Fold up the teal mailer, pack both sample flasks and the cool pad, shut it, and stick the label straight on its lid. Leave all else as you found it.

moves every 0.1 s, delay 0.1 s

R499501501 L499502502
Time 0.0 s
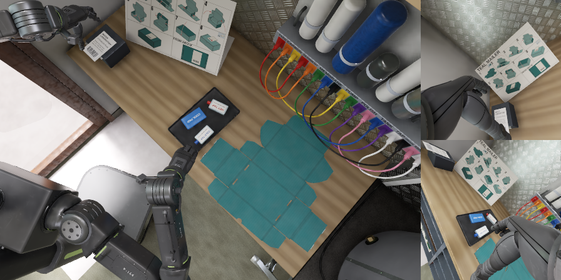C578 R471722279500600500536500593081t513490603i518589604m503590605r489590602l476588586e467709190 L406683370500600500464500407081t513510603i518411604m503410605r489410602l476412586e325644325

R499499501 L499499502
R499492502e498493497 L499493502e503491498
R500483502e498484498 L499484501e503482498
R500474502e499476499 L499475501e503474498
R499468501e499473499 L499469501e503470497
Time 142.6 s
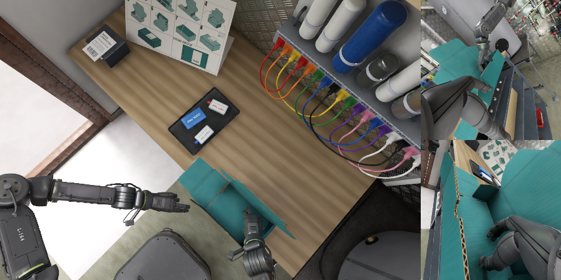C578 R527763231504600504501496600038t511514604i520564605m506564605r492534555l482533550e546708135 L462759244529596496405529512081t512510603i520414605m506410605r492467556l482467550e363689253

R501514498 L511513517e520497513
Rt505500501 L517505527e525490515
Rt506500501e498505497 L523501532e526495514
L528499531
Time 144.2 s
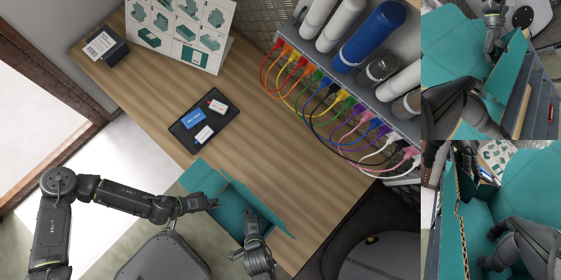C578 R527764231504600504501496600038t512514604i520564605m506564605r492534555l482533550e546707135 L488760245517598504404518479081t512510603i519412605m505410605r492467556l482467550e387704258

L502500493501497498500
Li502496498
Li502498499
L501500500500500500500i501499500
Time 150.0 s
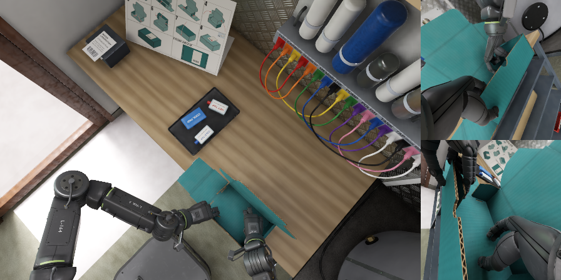C578 R527763231504600504501496600039t513513604i520564605m506564605r492534555l482533550e546707135 L492759238522597507408523469018t514468601i519428607m505449602r492467551l482467546e393711257

Rt509503501 Lt501491497i500503499m500504499l500499498
L503496500t501489497r500499498
Lt501488496i500503499m500504499
L504496500t500486496i500503500m500505500l500499499
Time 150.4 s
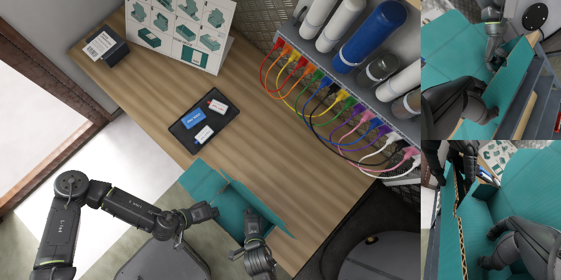C578 R527763231504600504501496600038t512514605i520564605m506564605r492534555l482533550e546707135 L493758238521597507408523469015t514469602i519432605m505451603r492467549l482466544e393710257

Lt500485495i500503500m500505499r500499499
Rt509503500 L504496500i500503500m500505499
Lt501482493i500503499m500505498r500499499l500499500
Lt501481493i500503500m500505499r500499499
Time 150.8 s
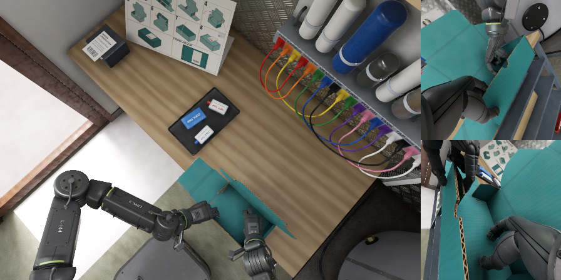C578 R527763231504600504501496600038t512514605i520564605m506564605r492534555l482533550e546707135 L493757238521597507408523469012t514469604i519435605m505453603r491466548l482465543e393710257

L503497500i500502500r500499499
Lt501483494r500499499
L503498500t500487495i500497500m500501499
Lt500491497i501496500m500499500
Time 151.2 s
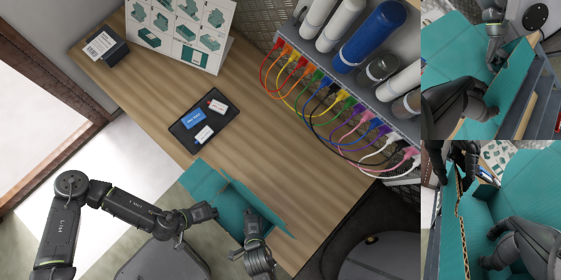C578 R527763231504600504501496600038t512514604i520564605m506564605r492534555l482533550e546707135 L493757238521597507408523469010t514469604i519438605m505455604r491464547l481465543e393710257

Lt500493497i501495500
Lt500495499i501496501m500499501r500500502l501501501
Lt500496499i500496500m500499501r500501503l501501502
Rt509502500 Lt500494498i500498500r500501503
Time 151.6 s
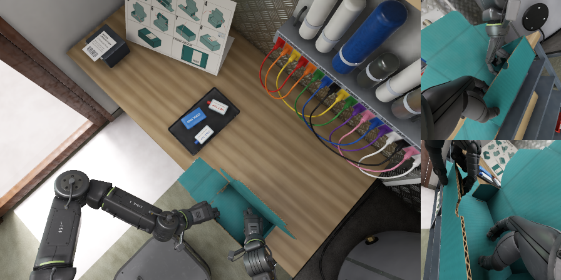C578 R528763231504600504501496600037t513515604i520564605m506564605r492534555l482533550e546707135 L493757238521597508408523469014t514470604i520433605m505453605r491464547l482465543e393710257

Lt500494498l500501502
Rt509501501
L502500501t500497499r500500501
L502499502t500501500r500499500l500499499
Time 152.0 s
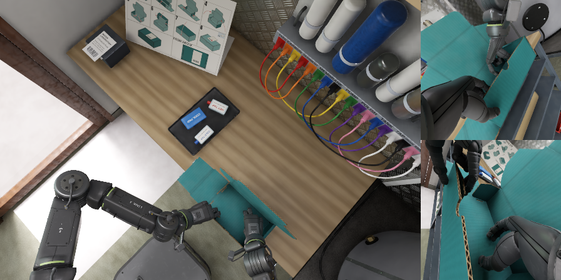C578 R528763231504600504501496600037t513515604i520564605m506564605r492534555l482533550e546707135 L493756238521597508408523469016t514470605i520431605m505452606r491465549l482466545e393710257

L503496503t500501500i500499500m500499500r500500499
L504490503t500501500i500498500m500498500r500500499
L504481504t499501500i500497500m500497500
L504471504t499502500i500496500m500496500
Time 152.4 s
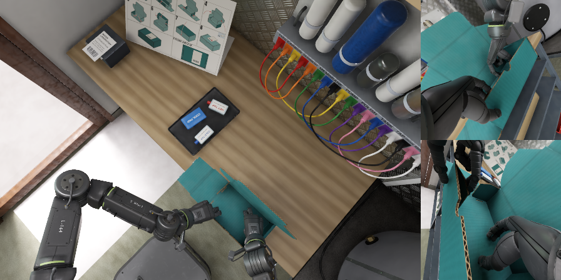C578 R528763231503600504501496600037t513514604i520564605m506564605r492534555l482533550e546707135 L494755239521597508408523469022t514474605i520430605m505450606r491465548l481465544e394709257

L505463505t499512499i500491500m500486500r500501502l500500501
L505458505t498518498i500487500m500481499r500502503l501502503
L503465506500505501500t498523497i500486499m500477499r500501505
L498477508501512502500t499513499i500492499m500487499l500500502
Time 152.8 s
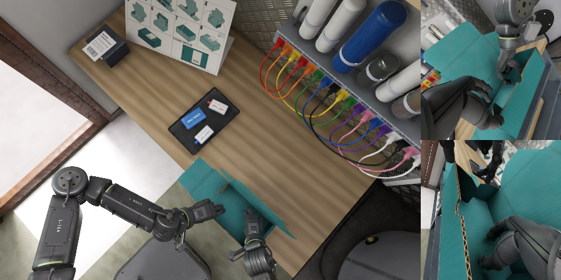C578 R528763231503600504501496600037t513514604i520564605m506564605r492534555l482533550e546707135 L496744240522597508408523469051t513489604i520417606m505434605r492466550l482467546e395705259

L493489510502519502500t500504500i500499500m500495500r500500503l500500501e486475506
L491496512502523502500t500498501i500503501l500500501
L489499512502524502500i500504501r500500502l501501502
Rt508501501 L489499513502524502500i500504500l500500501
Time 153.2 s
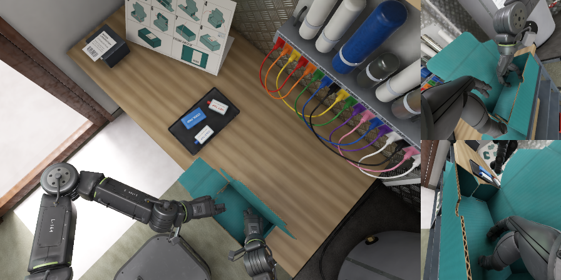C578 R528763231503600504501496600037t513514604i520564605m506564605r492534555l482533550e546707135 L494740243520598506403521488065t512497604i520414605m505425605r492466554l482467548e392698262

L489500513502524502500t500499500i500504500l500500502
L489500513502525502500i500503500
L488501515502525502500i500504500
L486501517502525501500i500504500
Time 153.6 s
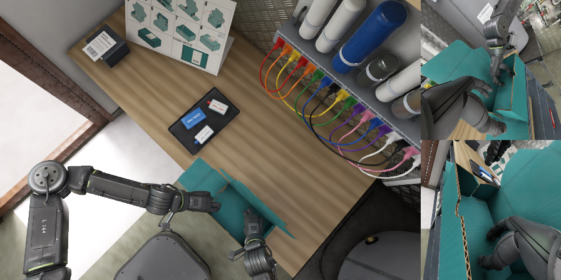C578 R528763231503600504501496600038t513514604i520564605m506564605r492534555l482533550e546707135 L490740246519598503403518514062t512496604i520419606m505425605r492466555l482467550e387692262

Rt507501500 L482503522501525500500i500504500
L475506528500524497500i500504500
L468512535498522494500
Rt507501501 L462519540497519491500
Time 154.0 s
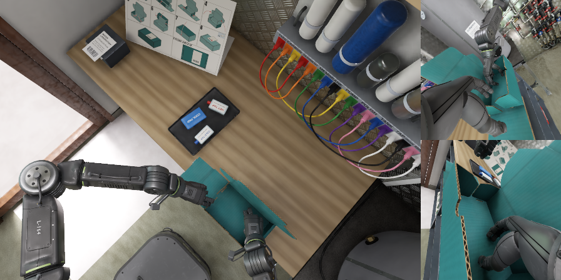C578 R528763231503600504501496600038t513514604i520564605m506564605r492534555l482533550e546707135 L484741253519598499410518539059t512496604i520425606m505425605r492466555l482467550e384689262

L460528543495515489500
L460537542495511488500
Rt507502501 L467548533495507490500e494522492
L477558523497504493500e504526494
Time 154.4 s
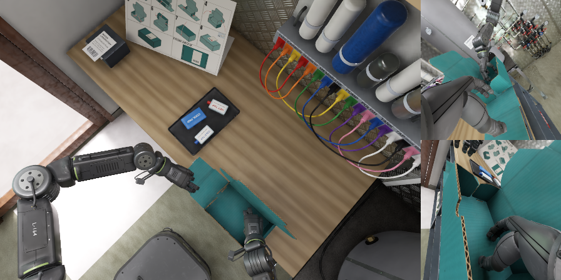C578 R528763231503600504501496600038t513514604i520564605m506564605r492534555l482533550e546707135 L472750266529595491419529551058t512496604i520425606m505425605r492466555l482467550e377693259

L488553512e509523496
L495536505500501498500
hold
hold
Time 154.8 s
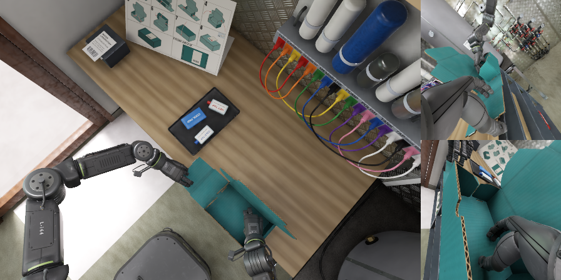C578 R528763231503600504501496600038t513514604i520564605m506564605r492534555l482533550e546707135 L468764270533594487422535552058t512496604i520425606m505425605r492466555l482467550e379700258

Rt507503502 L500502500
hold
hold
L504500497
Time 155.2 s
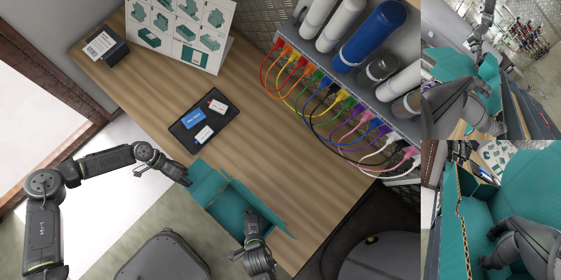C578 R527763231504600504501496600037t512515605i520564605m506564605r492534555l482533550e546707135 L468765270533593488422535553058t512496604i520425606m505425605r492466555l482467550e379701257

L509500493
Rt507502500 L513499489
L515498486
L513490488
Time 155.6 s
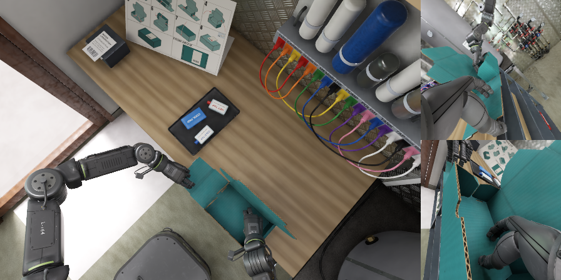C578 R527763231504600504501496600037t512515605i520564605m506564605r492534555l482533550e546707135 L470765268533594488422534553058t512496604i520425606m505425605r492466555l482467550e379701258

L510477492
L510463493500501501500
Rt507502500 L513453492500502502500t501494501
L519448488501502502500e503477508
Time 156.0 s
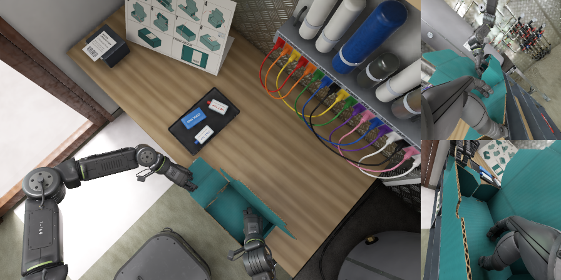C578 R527763231504600504501496600038t512514604i520564605m506564605r492534555l482533550e546707135 L473756265532594488422534553063t512501604i520425606m505425605r492466555l482467550e379698258

L527447485501503503500t501492501
L535448481502504503500t501492501
Rt507502501 L543452478502505503500t500493500
L549460474502506502500t499494500
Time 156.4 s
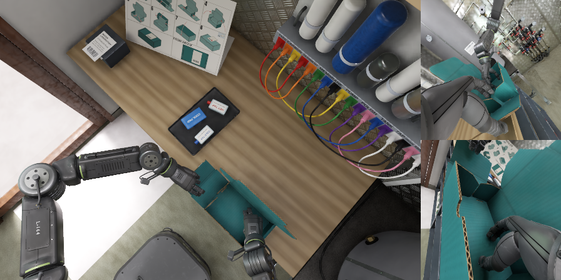C578 R527763231504600504501496600037t512514604i520564605m506564605r492534555l482533550e546707135 L480742260529595489423531556058t514496605i520425606m505425605r492466555l482467550e381693261

L553468471501506501500
L555478468500506501500e549496508
L555487467500506500500t499498500e554497506
L552499467500506500500t499499500
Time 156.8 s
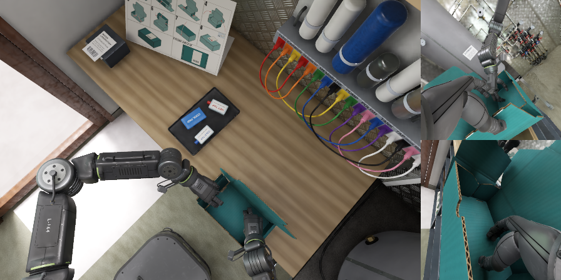C578 R527763231504600504501496600038t512514604i520564605m506564605r492534555l482533550e546707135 L496732252527596488426529561055t514493605i520425606m505425605r492466555l482467550e394691264

L548510468500507500500t498500500
L539520473501506501500
L528528480502506501500t498500500
Rt507502502 L517531488502505502500t498499500
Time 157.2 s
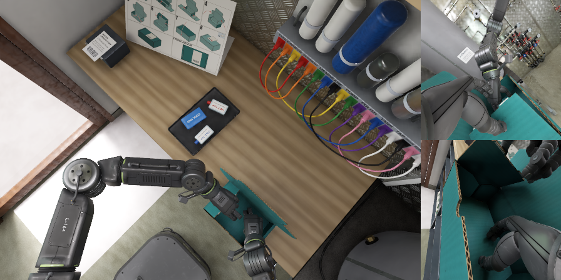C578 R527763231504600504501496600037t512514604i520564605m506564605r492534555l482533550e546708135 L510735242525596486430528566058t513495605i520425606m505425605r492466555l482467550e410692264

L508531495502503502500
L503524499t498499500
L500513501
L498491503501500500500t499501500
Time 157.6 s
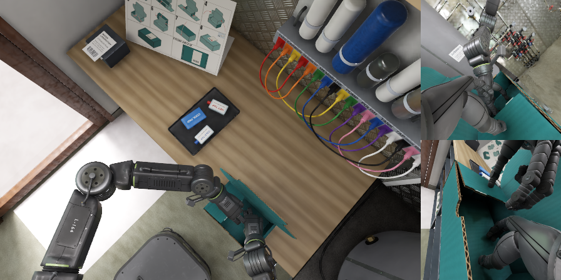C578 R527763231503600504501496600037t512515605i520564605m506564605r492534555l482533550e546707135 L513743240523597487432525569056t513494605i520425606m505425605r492466555l482467550e416696262

Rt507501500 L497467505t499502500e495481505
L490451512e488472508
L482446520t499502500
L469455531
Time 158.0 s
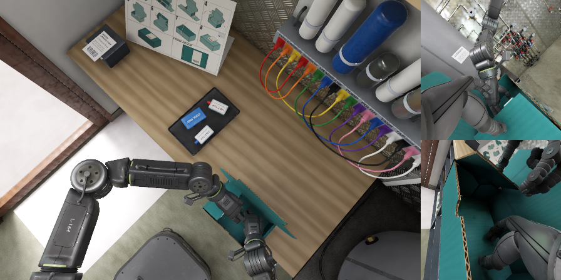C578 R528763231503600504501496600038t513514605i520564605m506564605r492534555l482533550e546707135 L511734242523597489432524569058t512496605i520425606m505425605r492466555l482467550e415692263

L458468541t500501499
Rt506501501 L460482539t501500500
L472492527
L486497514
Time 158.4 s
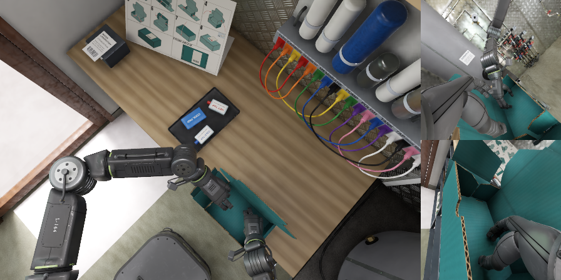C578 R527763231503600504501496600037t512514605i520564605m506564605r492534555l482533550e546707135 L500724253523597489432524569059t512497604i520425606m505425605r492466555l482467550e404687265

hold
hold
hold
Rt506501500
Lt500501500i500497500m500499500r500500501
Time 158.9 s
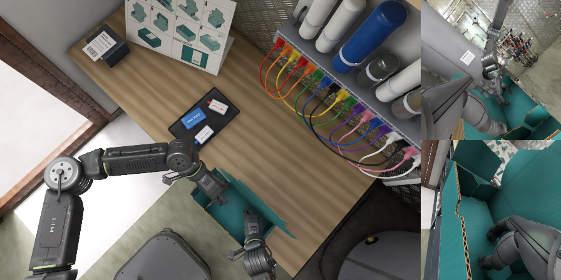C578 R527763231503600504501496600038t512514604i520564605m506564605r492534555l482533550e546707135 L498724255523597488432524569059t512496605i520425606m505425605r492466555l482467550e402687265

Lt500506500i499492500m499495500r500501513l501502505
Rt506501501 Lt500511499i498488499m499490500r499490534l501498524
Lt501512499m498488500r498459544l497476539
Li499494499m499490500r498445531l493449530
Lt500504499r499461512l493450510
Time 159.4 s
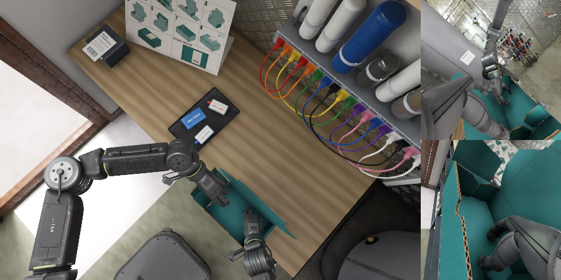C578 R527763231503600504501496600038t512514604i520564605m506564605r492534555l482533550e546708135 L498724255523597488432524569079t512507604i518414605m504416605r490455592l482465577e402687265

Lr500482499l498469495
Lr500491498l500488494
L497501504t500493501i500503501m500503500r500500499l501505502
L482501519t500487501i500508501m500509500r500508500l501504502e487496500
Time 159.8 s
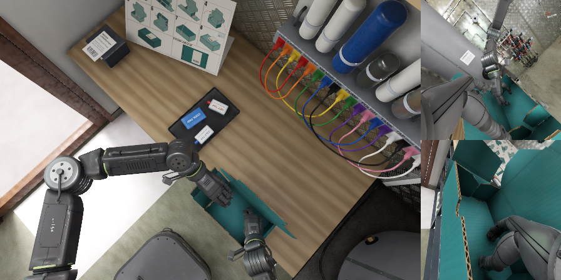C578 R527763231503600504501496600038t512514604i520564605m506564605r492534555l482533550e546708135 L498724255523597488432524569081t513511603i518411604m504410605r490413602l476415587e402687265

L465501535t500492501i500512501m500512500r500512500l500505502
Rt506502502 L452505548t500495500i500510500m500511500r500504500l500503501
L447512551t500496500i500503500m500505500r500504500
L450527548499500500500t500498500i500499500m499500500
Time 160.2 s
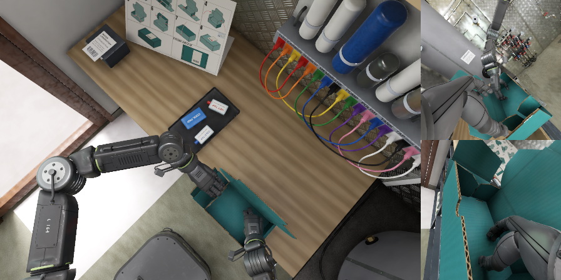C578 R527763231503600504501496600037t512514604i520564605m506564605r492534555l482533550e546708135 L490724263523597488432525569065t513500604i518423606m504422605r490422602l477422590e396686265

L460542539498501499500t500492500i500503500m500501500
L480554521497501498500t500498500i500502500m500502500e498519496
Rt506501500 L501556502497501497500t500495500
L519538484496500496500t500502500l500501500
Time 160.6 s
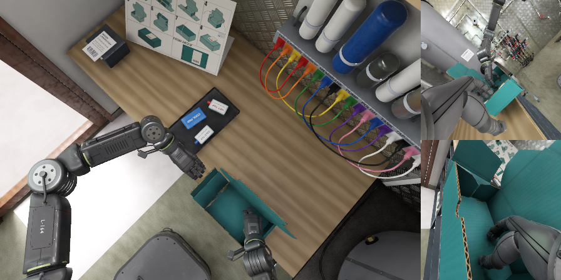C578 R527763231504600504501496600037t512514605i520564605m506564605r492534555l482533550e546707135 L476734276524596486433527569057t513494604i518425606m503424605r490425602l477423591e390690263

L528517474496500496500
L532499469l500499500
L534492467l500499500
L537492465e517499502
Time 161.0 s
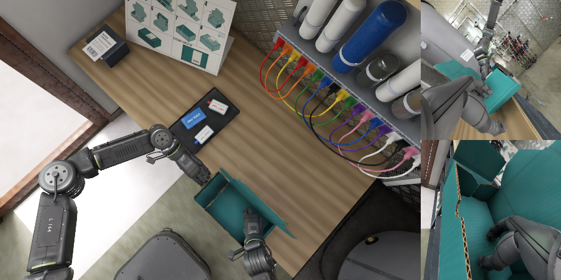C578 R527763231503600504501496600038t512514604i520564605m506564605r492534555l482533550e546707135 L483743270528594482434532568058t513496605i518425606m503425605r490425602l477424591e394695263

L540496462e524499503
L541504461501500500500
L540512462502500502500
L533520468505499505500
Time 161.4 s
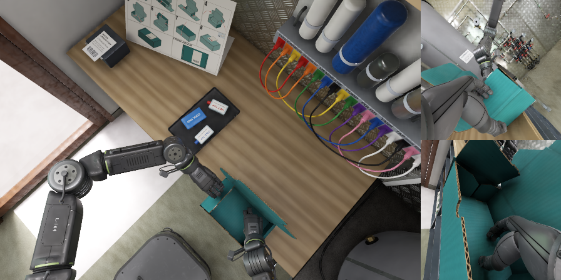C578 R527763231504600504501496600038t512514604i520564605m506564605r492534555l482533550e546707135 L494741259528594482434533568058t513496604i518426606m503426605r490425602l477424591e400695263

L525525475508499508500i500499499
L516528484511499510500
L508527491512499511500
L504519496509499509500
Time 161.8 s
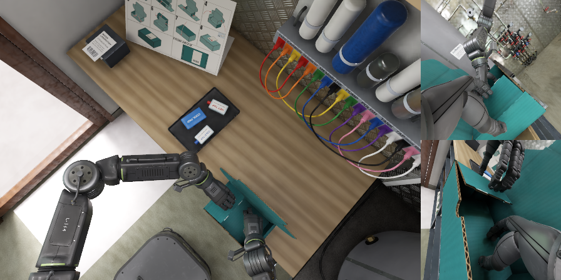C578 R527763231503600504501496600038t512514604i520564605m506564605r492534555l482533550e546707135 L503748250522597489432523569058t513496604i518425605m503426605r490425602l477424591e408696263

L501511499
hold
hold
hold
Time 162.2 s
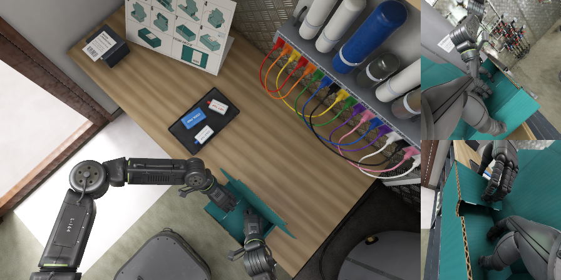C578 R527763231503600504501496600037t512514604i520564605m506564605r492534555l482533550e546707135 L504752249514599496430513570058t513496604i518425605m504426605r490425602l477424591e412695263

hold
hold
hold
L501502500
Li500501501
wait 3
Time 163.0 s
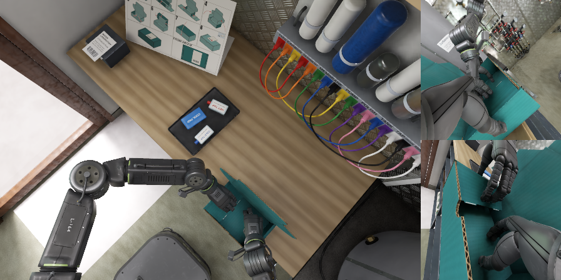C578 R527763231503600504501496600037t512514604i520564605m506564605r492534555l482533550e546707135 L504753249514599497430513570058t513496604i518425606m504425605r490425602l477424591e412695263

L501503500501500501500t500497500i500502500m500503500r500503500l500505501
Rt506500501 L501505500t500495500i500504500m500505500r500505500l500507501
L500507500502500502500t500495500m500505500
L499509501t500501500i500504500m500505500r500505500l500504500
L498511502502500502500t500492500m500502500l500500499
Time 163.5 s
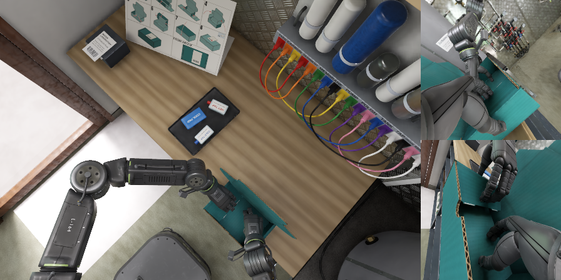C578 R527763231503600504501496600037t512514604i520564605m506564605r492534555l482533550e546707135 L504753249514599497430511570054t513494604i518428606m503428605r490429602l477430592e412695263

L498512503i500502500m500501500e502500500
L498511503501500502500t500491500i500503500m500502500r500502500l500501500
L498511503501500502500i500505500m500504500r500503500
L498510502502500502500t501494500i500506500r500503500l500503500
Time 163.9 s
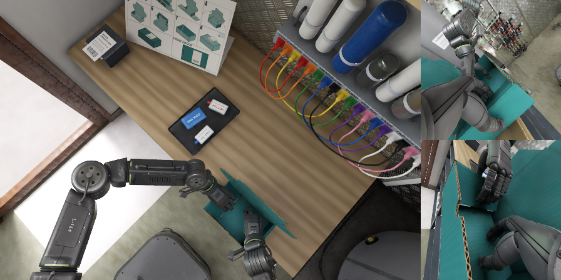C578 R527763231503600504501496600038t512514604i520564605m506564605r492534555l482533550e546707135 L503756250512599499430509570048t512489605i518429606m503430605r490432602l477431591e413695263

L498510503t501494499m500504499r500503500l500503500
L498509503t501494499i500505499m500504499r500504500l500504500
L498508503501499502500t500493499i500505499r500504500
L498506503501499502500t500493499i500506499m500503500l500503500
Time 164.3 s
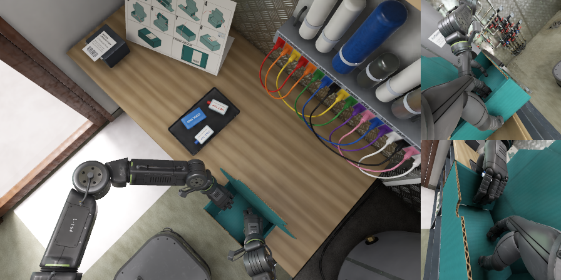C578 R527763231503600504501496600038t512514604i520564605m506564605r492534555l482533550e546708135 L502759251510599501429507571038t513485604i518434605m503434605r490436602l477435592e413695263

L498505503502499502500t500492499i500505500m500503500r500503500
L498504503502500502500t501491499i500506500m500503500r500503500l500502500
L498504503t501491499i499506500m500504500l500503500
L498503502501500502500t501490498i499507499m500504500r500503500l500503500
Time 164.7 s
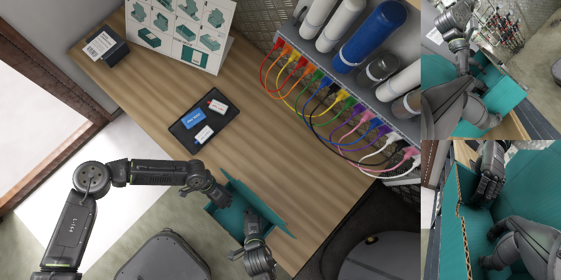C578 R527763231503600504501496600038t512514604i520564605m506564605r492534555l482533550e546708135 L501760252509600502429504570029t513480604i518439605m503438604r490440602l477438592e413695263

L498503502t501490498i499508499m500504500r500503500l500503500
L498502502502500502500t501488497i500509498m500505499r500504500l500503500
Lt501488497i500510498m500506499r500504499l500503500
L498502502502500502500t501486496i500511497
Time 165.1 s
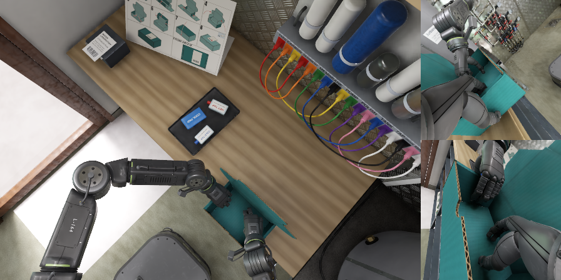C578 R527763231503600504501496600037t512514604i520564605m506564605r492534555l482533550e546708135 L501761252507600504429502570023t513476603i517441605m503441605r490442603l477442592e413695263

L499502502t502485496i500511497m500506499r500504499l500502500
Rt505500501 L499502502501500502500t502484495i500512497m500506498
L499503502501499502500t502483495i500513497m500507498
Lt502482494
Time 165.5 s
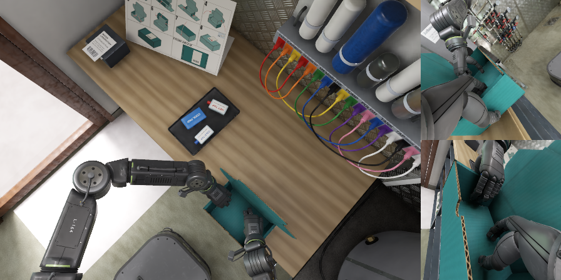C578 R528763231503600504501496600037t513515604i520564605m506564605r492534555l482533550e546708135 L500761252506600505429500570021t513475603i518442605m503442605r489443602l477444592e414694263

Lt502481493i499514496r501504499
Rt505499501
Lt502479492i499515495m501508497r500505498
hold
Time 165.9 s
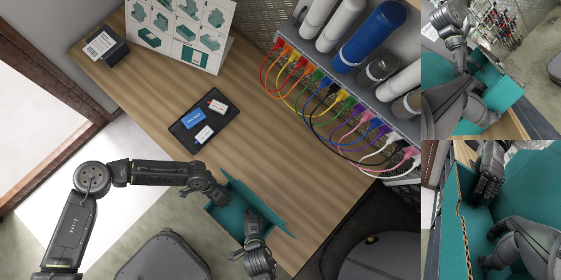C578 R527763231503600504501496600037t513515604i520564605m506564605r492534555l482533550e546708135 L500760252505600506428499570020t513475603i518442605m503442605r490443602l477445592e414694263

Lt503477491i500516495m501509497
hold
Lt503475490i499516495
Lt503474488i499517494m500509497l500502500
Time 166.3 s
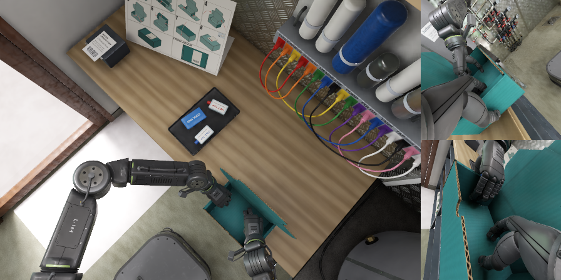C578 R527763231503600504501496600037t512515604i520564605m506564605r492534555l482533550e546708135 L500761252504600506428499570018t513474603i518444604m504444604r489445602l477445592e414694263

Rt505499501 Lt503473488i499517494m500509497
hold
Lt504473487i499515495m500508498l500502500
L502500498497501497500t504473486i500513495m500507498r500501500l500503500
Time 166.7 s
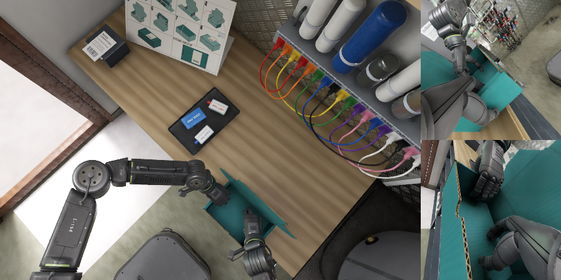C578 R527763231504600504501496600038t512514604i520564605m506564605r492534555l482533550e546708135 L500761253504600506428499570007t512469602i517450603m504450603r489448601l476447592e414694263

L503500496494501493500t504473486i500514495
L502500497491501490500t505471484i499515494m500507497r500502500l501503500
Rt506501501 L502500497489501489500t505469483m500507497
Rt507501501 L502501498489501489500t505468481r500502500
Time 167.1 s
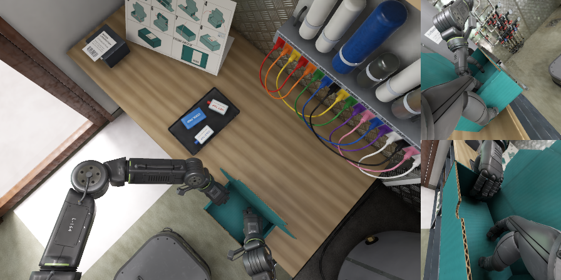C578 R527763231504600504501496600039t511513604i520564605m506564605r492534555l482533550e546708135 L499761253509600502429505570004t512469603i517453603m503452603r489449601l477450592e412696263

L502501498490501489500t506467481i502515493m501507497r500502500
Rt507502500 L503501498493501492500t507467480i503516492l500503499
Lt507466479i503517492m501508496r501503500
Rt508502501 Lt508465478i502517491r501503499
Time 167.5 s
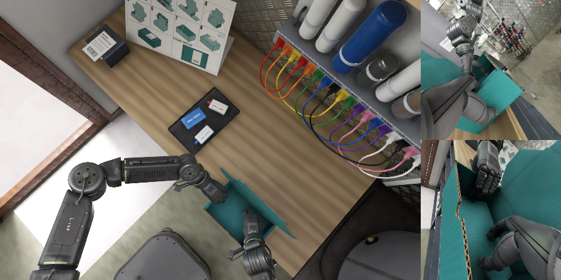C578 R527763231504600504501496600039t511513604i520564605m506564605r492534555l482533550e546708135 L499761253519598491431520570004t511468602i514453603m504452603r489450601l477450592e408701262

hold
Rt508503501 Lt507464477m500509496r500504499
hold
hold
L503505496
